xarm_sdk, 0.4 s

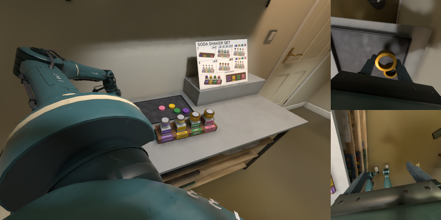R 516 -219 280, 0 0 -100, 0 -100 0, 110. L 166 726 62, 1 0 -100, 44 90 0, 53. Base. Head 54 40. Camera 80 69 512, 45 62 -64, 81 -59 0
right.set_servo_cartesian([516.1, -219.2, 280.1, 180.0, 0.0, 0.0])
right.set_gripper_position(850)
left.set_servo_cartesian([166.5, 725.9, 62.0, 179.9, 0.6, 154.2])
left.set_gripper_position(408)
base.move(0.0, 0.0, 0.0)
head.move(53.7, 39.9)

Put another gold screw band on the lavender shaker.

right.set_servo_cartesian([516.1, -219.6, 280.0, 180.0, 0.0, 0.0])
left.set_servo_cartesian([206.9, 633.5, 102.3, 180.5, 0.4, 191.2])
left.set_gripper_position(331)
head.move(53.5, 39.9)
